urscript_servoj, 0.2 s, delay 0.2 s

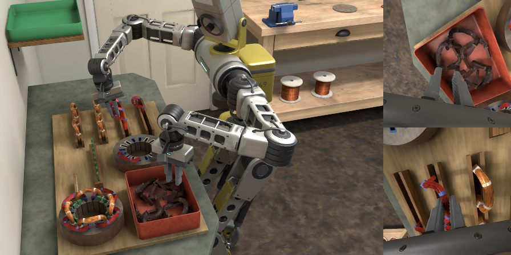R joints 97 35 -104 95 -76 86 -34, 429 -148 107, -19 -1 -98, 98 2 -19, 11. L joints 91 91 -81 124 96 -99 -100, 310 379 172, 0 0 -100, 72 -69 0, 21. Torso joints 399. Base. Camera 509 1409 1028, -20 -81 -54, -97 25 -1
servoj([1.7015, 0.6148, -1.8172, 1.6567, -1.3196, 1.4973, -0.5888]) # right
rq_move(230) # right
servoj([1.5912, 1.5964, -1.4100, 2.1723, 1.6775, -1.7216, -1.7481]) # left
rq_move(207) # left
set_torso([0.399])
set_base([0.000, 0.000, 0.0000])

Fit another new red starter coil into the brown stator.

servoj([1.7567, 0.5299, -1.7667, 1.6248, -1.2351, 1.5192, -0.3106]) # right
rq_move(255) # right
set_base([0.000, 0.000, 0.0002])
